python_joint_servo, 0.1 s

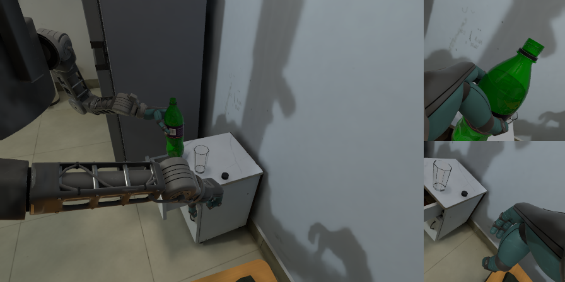R joints 107 48 -123 82 121 -37 -25, 646 -251 203, 0 1 -100, 72 69 0, 46, tips 15 16 124, 24 78 125, 7 77 126, -10 40 66. L joints -7 23 -24 133 -25 -58 117, 509 144 193, 72 -56 -41, -61 -79 1, 65, tips 15 -8 124, 20 -87 126, 3 -89 125, -13 -89 121. Torso joints 55. Base. Camera 631 -674 766, 3 79 -61, 100 2 9
right.servo_j([1.865, 0.830, -2.147, 1.428, 2.106, -0.640, -0.438])
right.gripper.move(0.046)
right.move_thumb(0.015, 0.016, 0.124)
right.move_index(0.024, 0.078, 0.125)
right.move_middle(0.007, 0.077, 0.126)
right.move_ring(-0.010, 0.040, 0.066)
left.servo_j([-0.130, 0.408, -0.425, 2.315, -0.429, -1.007, 2.050])
left.gripper.move(0.065)
left.move_thumb(0.015, -0.008, 0.124)
left.move_index(0.020, -0.087, 0.126)
left.move_middle(0.003, -0.089, 0.125)
left.move_ring(-0.013, -0.089, 0.121)
torso.move(0.055)
base.move(0.000, 0.000, 0.000)

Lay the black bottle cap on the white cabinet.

right.servo_j([1.863, 0.827, -2.146, 1.424, 2.107, -0.641, -0.440])
left.servo_j([-0.108, 0.370, -0.420, 2.298, -0.464, -1.050, 2.051])
left.gripper.move(0.051)
left.move_thumb(0.019, -0.037, 0.120)
left.move_index(0.021, -0.069, 0.124)
left.move_middle(0.004, -0.080, 0.124)
left.move_ring(-0.013, -0.084, 0.121)
